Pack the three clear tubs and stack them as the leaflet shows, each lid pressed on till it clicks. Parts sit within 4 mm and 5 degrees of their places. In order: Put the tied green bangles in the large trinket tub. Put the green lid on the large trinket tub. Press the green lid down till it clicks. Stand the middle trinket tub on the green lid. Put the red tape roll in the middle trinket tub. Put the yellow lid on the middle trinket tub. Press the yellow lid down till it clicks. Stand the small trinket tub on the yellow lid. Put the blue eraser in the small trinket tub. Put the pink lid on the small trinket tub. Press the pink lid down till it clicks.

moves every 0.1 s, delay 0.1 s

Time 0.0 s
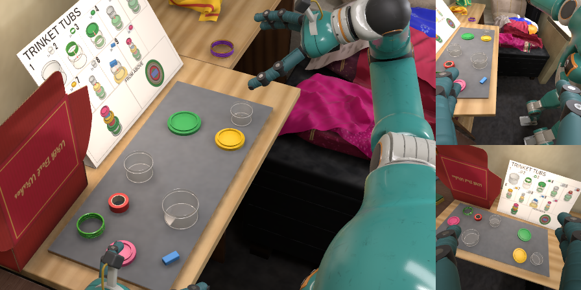C544 R521673491416549523514478597126t500425646i512574647m488574647e591698524 L479702393545543579588493454126t500575645i512426647m488426647e475735305

hold
R501496500 L500496500
R502488500500500501500e498491500 L501488500500500501500e501486497
R502479499e499483499 L501478499e504474495
R502473499501500501500e502476498 L501472499501500501500e506468495
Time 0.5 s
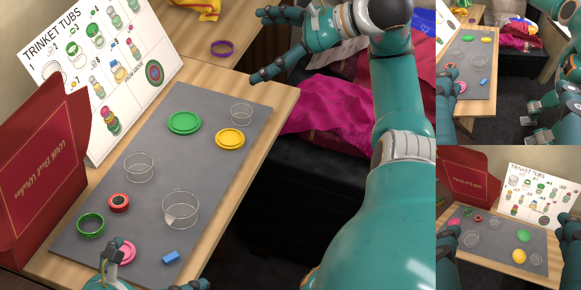C544 R521668491416548523514478597126t500425646i512574647m488574647e590697524 L479698393544543579588494454126t500575645i512426647m488426647e474732305

R502471499e504473498 L501472500e505469497
R501475499e506476497 L501476500500500501500e506471497
R500481500500500500500e508481497 L500481500e509474497
R499485501e510484496 L499485500500500499500e512476497
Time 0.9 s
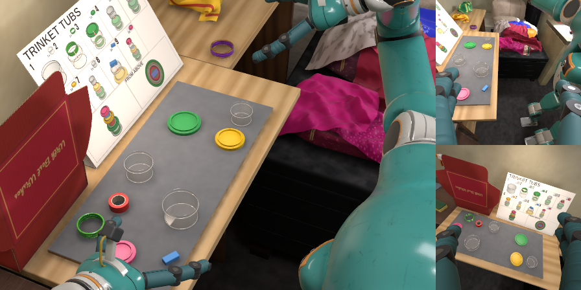C544 R522657491415548524514477596126t500425646i512574647m488574647e592685523 L479686393544543579588496453126t500575645i512426647m488426647e477718303

R497492501499500499500e511488496 L498493501499500498500e515480496
R496500501499500498500 L497502501499499498500e510491496
R497504501
hold
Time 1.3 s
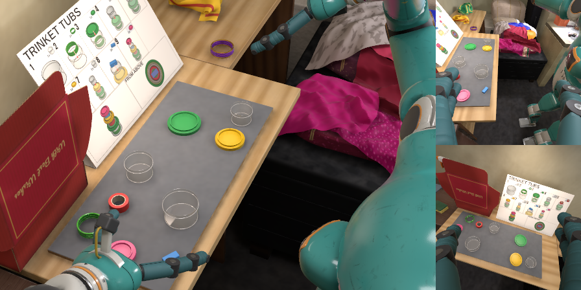C544 R521655491416550523514478597126t500425646i512574647m488574647e596680521 L479684393545543579588493454126t500575645i512426647m488426647e482710301

hold
hold
B501500500
B510502500
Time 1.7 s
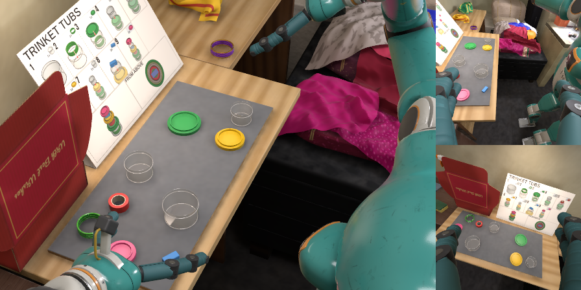C544 R521655492416549523514478597126t500425646i512574647m488574647e596680521 L479684393544543579588493454126t500575645i512426647m488426647e482711301

B523505500
B532506499
B530506499
B517503500
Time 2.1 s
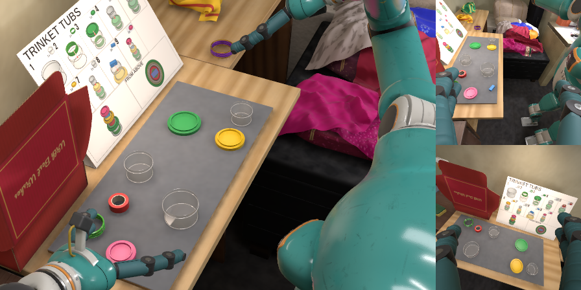C544 R513654493416549523514478597126t500425646i512574647m488574647e587680522 L470684394544543579588493454126t500575645i512426647m488426647e473711302

hold
hold
hold
hold
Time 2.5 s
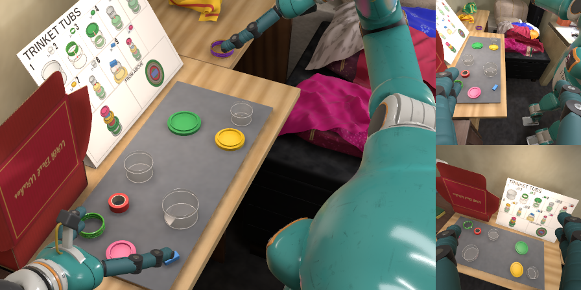C544 R509654493416549523514478597126t500425646i512574647m488574647e583680523 L467684395544543579588494454126t500575645i512426647m488426647e469711303

hold
hold
hold
R501500500
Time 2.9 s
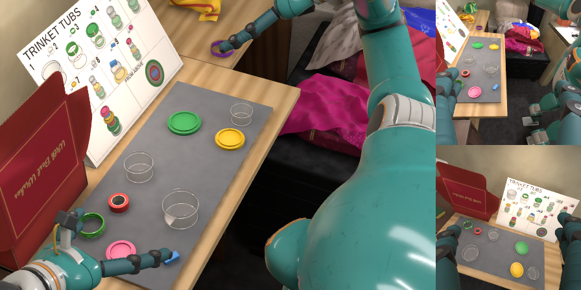C544 R508655493416549523514478597126t500425646i512574647m488574647e583680523 L466684395544543579588493454126t500575645i512426647m488426647e469711303

Re492503500 L499501500
Re485506501
Rt500501500i500499500m500499500e483506500
R497503500499502500500t500509500i500491500m500491500
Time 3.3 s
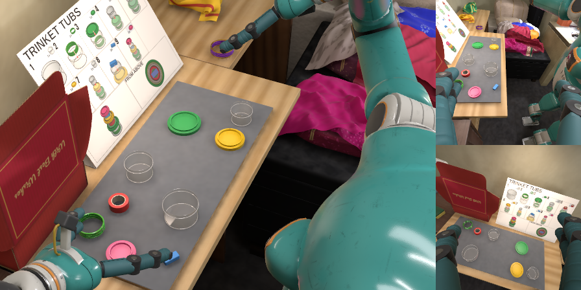C544 R508655493416549523514478597126t500425646i512574647m488574647e580682523 L466684395544543579588493454126t500575645i512426647m488426647e469711303

R493506499497504500500t500512500i500488500m500488500e507494500
R487514499493508499500t500511500i500489500m500489500e513488500
R482519498490512498500t500508499i500490499m500490499
R479522497489514498500t500506500i500489500m500489500
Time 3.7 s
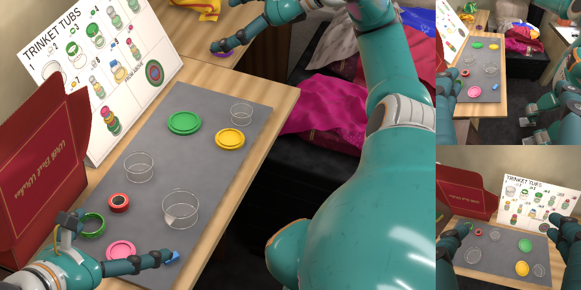C544 R504659493419552527523485596106t500438646i512561647m488561647e581680523 L466684395544543579588493454126t500575645i512426647m488426647e469711303

R477524497489514498500t500506500i500489500m500489500
R479522497490513499500t500506500i500488500m500488500 L500500500
R481520497490512499500t500507500i500489500m500489500e500468497
R483519498490511499500t500508500i500489500m500489500e490477497
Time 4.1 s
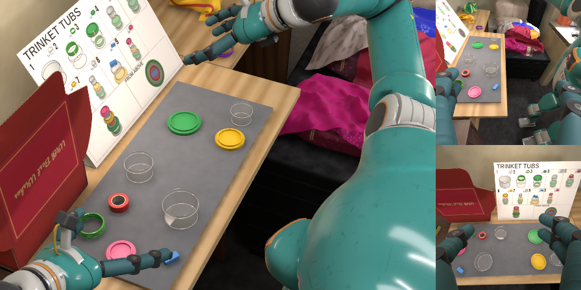C544 R495670492427559535542498591085t500445646i512547647m488547647e583667523 L466684395544543579588493454126t500575645i512426647m488426647e469711303

R483519498490511499500t500509500i500488500m500488500e476493501
R482520497490512499500t500509500i500488500m500488500e463508502 Le500500500
R480521496490513498500t500509500i500488500m500488500
R479520495490513498500t500508500i500488500m500488500
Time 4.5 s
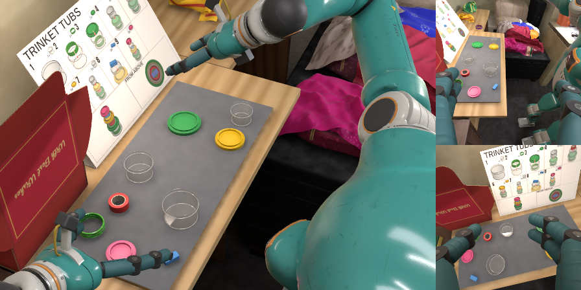C544 R487678491435566538558511581061t500455646i512533647m488533647e573664523 L466684395544543579588493454126t500575645i512426647m488426647e469712303

R479526494489514497500t500511500i500487500m500487500
R479523493489515498500t500512500i500494500m500494500
R479523492489515499500t500512500i500494500m500494500
R480524492489514499500t500513500e473511492
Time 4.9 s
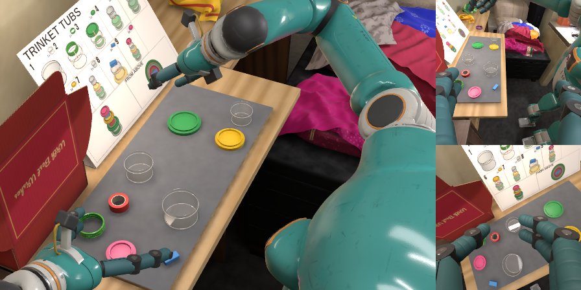C544 R478689488446574540575520564036t500468646i512522647m488522647e554672521 L466684395544543579588493454126t500575645i512426647m488426647e469711303

R481524491489513498500t500504499i500496499m500496499e479501493
R481523490490512498500t500513495i500488496m500488496e482496493
R481524489492509499500t500503499i500498499m500498499e484495493
R481523489495506500500t500511497i500493498m500493498e486494494
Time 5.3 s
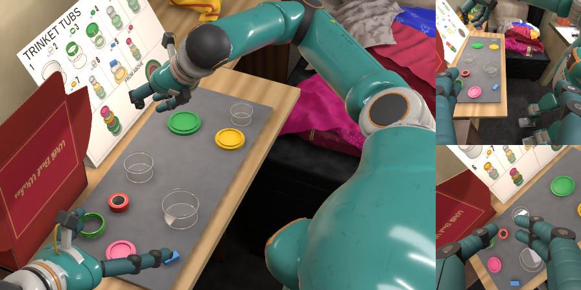C544 R470700484456582537586526544016t500481643i512514645m488514645e543674517 L466684395544543579588493454126t500575645i512426647m488426647e469711303

R482525488497504500500t500499502i500505502m500505502e484496493
R482523487497503500500t500502500i500499500m500499500e483502491
R482524486497503500500t500496503i500505502m500505502
R483524485497503500500t500498501
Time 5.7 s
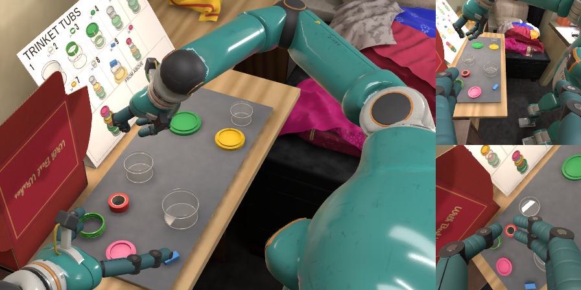C544 R462710479458583536588528537014t500483644i512514646m488514646e536673514 L466684395544543579588493454126t500575645i512426647m488426647e469711303

R483524485497503499500t500498501
R483523484497503500500i500502500m500502500
R484523483497503500500
R485523483498504500500
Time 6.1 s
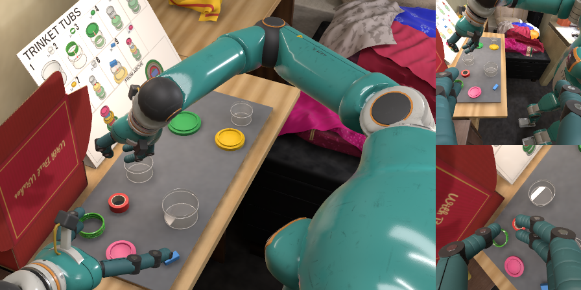C544 R455721472461585534590529532019t500481645i512518647m488518647e527680508 L466684395544543579588493454126t500575645i512426647m488426647e469711303

R485523482498504500500
R485523481497503499500
R485523481497503500500
R485523481497503500500
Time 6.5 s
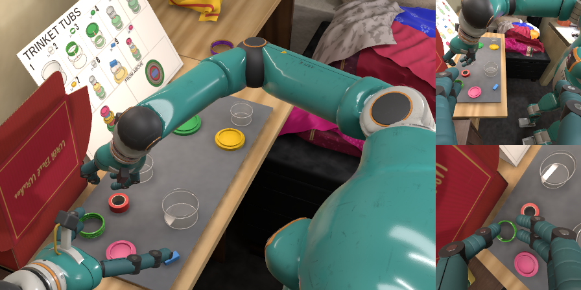C544 R448731464464587533592529526020t500481645i512518646m488518646e520686501 L466684395544543579588493454126t500575645i512426647m488426647e469711303

R485522481497503500500
R485521481497503500500
R487519484498503500500
R491515488499502500500
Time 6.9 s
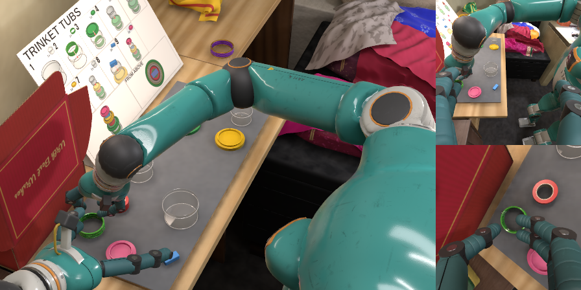C544 R442741455465588532593530520020t500481645i512518646m488518646e513692493 L466684395544543579588493454126t500575645i512426647m488426647e469711303

R495508493499501500500
R498503497
hold
hold
R500500501
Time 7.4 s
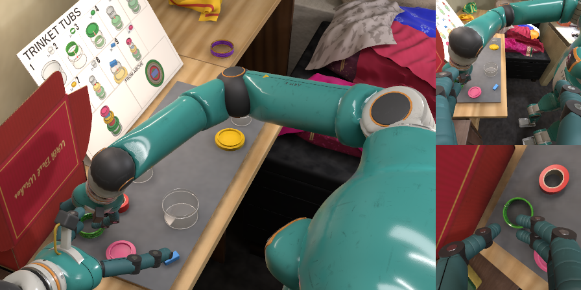C544 R440744453466589531594530518020t500481645i512518646m488518646e511694489 L466684395544543579588493454126t500575645i512426647m488426647e469711303

R501501503497500497500
R503503505494500494500
R504505507492500491500
R505506508490500489500
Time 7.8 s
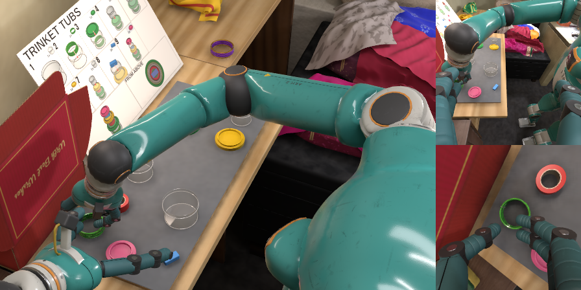C544 R441745454472592526595525516020t500481645i512518646m488518646e512694490 L466684395544543579588493454126t500575645i512426647m488426647e469711303

R505506509489499488500
R505506509488499488500
R504506508489500489500
R504507507490500489500
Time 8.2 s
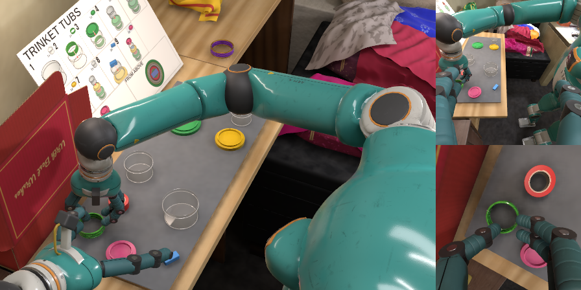C544 R443748458489599510599510514020t500481645i512518646m488518646e513695491 L466684395544543579588493454126t500575645i512426647m488426647e469711303

R503508505492500492500
R503510504495500495500
R502511503
R500510501
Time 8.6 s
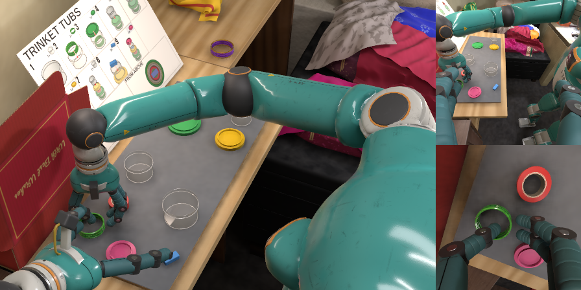C544 R445752460500600500599500513020t500481645i512518646m488518646e513696491 L466684395544543579588493454126t500575645i512426647m488426647e469711303

hold
hold
Rt500504500i500496500m500496500
Rt500505500i500495500m500495500
hold
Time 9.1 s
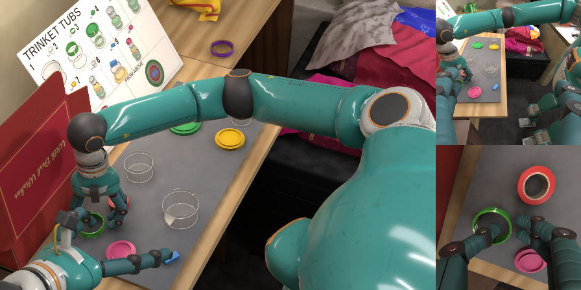C544 R445754460499600500599500513019t500482645i512517646m488517646e513697491 L466684395544543579588493454126t500575645i512426647m488426647e469711303

Rt500505500i500495500m500495500
Rt500505500i500495500m500495500
Ri500495500m500495500
Rt500505500i500495500m500495500
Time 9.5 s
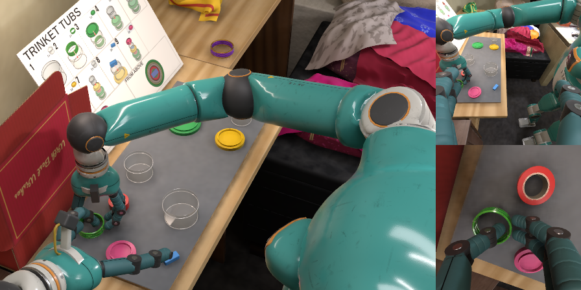C544 R445754460499600500599501513006t500488645i512511647m488511647e513697491 L466684395544543579588493454126t500575645i512426647m488426647e469711303

Rt500505500i500495500m500495500
Rt500503500i500498500m500498500
Rt500503499i500497499m500497499
R500501500t500506496i500494497m500494497
Rt500510495i500492496m500492496
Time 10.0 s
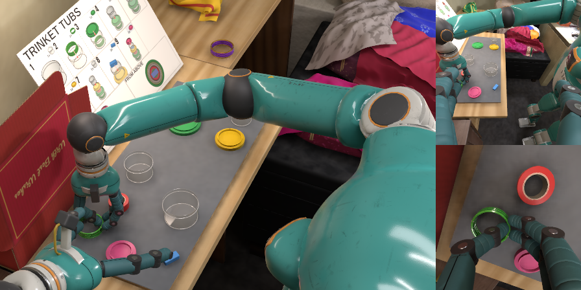C544 R445754460499600500599501513000t500492646i512507647m488507647e513697491 L466684395544543579588493454126t500575645i512426647m488426647e469711303

Rt500509495
R500499500t500509496i500492497m500492497
R500494500
R501488500500499499500
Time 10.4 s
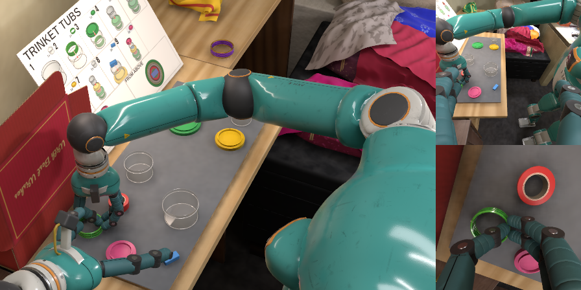C544 R445754460500600500599500513000t500493645i512506646m488506646e513697491 L466684395544543579588493454126t500575645i512426647m488426647e469711303

R504487501502494499500i500493497
R508490502503488499500
R510492503504484499500
R511493503505483498500
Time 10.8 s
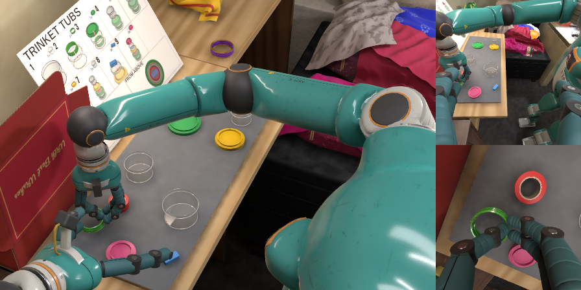C544 R447749460501600503598499522000t500493645i512506646m488506646e513694492 L466684395544543579588493454126t500575645i512426647m488426647e469711303

R511493503506483498500
R511494503505482498500
R512494503505482498500
R512494503505483499500
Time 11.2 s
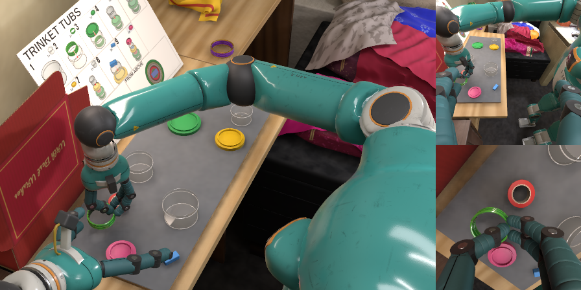C544 R451747462501600510590494544000t500493645i512506646m488506646e515692494 L466684395544543579588493454126t500575645i512426647m488426647e469711303

R511494503505483499500
R511493504505483498500
R511493503505483498500
R512494503506482498500
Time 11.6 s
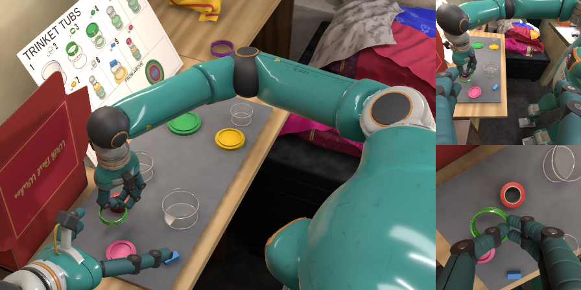C544 R457744463500598518573488567000t500493645i512506646m488506646e517689497 L466684395544543579588493454126t500575645i512426647m488426647e469711303

R512494503506482499500e505488508
R512493504505483499500e505483509
R512493503505483498500e505485508
R512494503505483498500
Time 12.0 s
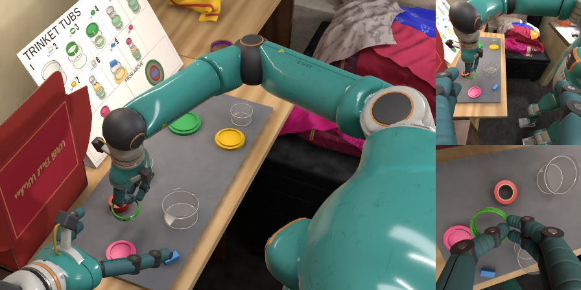C544 R462741465496596526552480583000t500493645i512506646m488506646e519683501 L466684395544543579588493454126t500575645i512426647m488426647e469711303

R511494504505483498500
R511494504505483498500
R512494503505483498500
R512494503505483498500
